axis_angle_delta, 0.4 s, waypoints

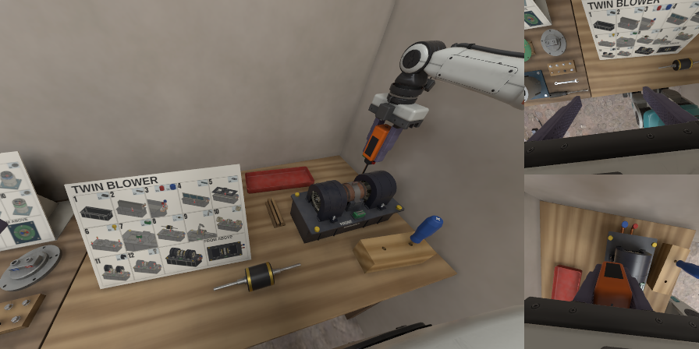R 512 -484 238, 0 -1 -100, -100 -2 0, 42. L 328 321 388, 0 0 -100, 0 -100 0, 128. Base. Camera 150 -20 562, 72 -19 -67, -25 -97 0

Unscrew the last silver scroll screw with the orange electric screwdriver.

right position: 0.0 -0.1 -0.5; rotation: 0.90 0.42 0.13 0.2; gripper: 3.2
left position: 0.1 -0.1 0.0; rotation: 0.59 0.80 -0.03 0.1
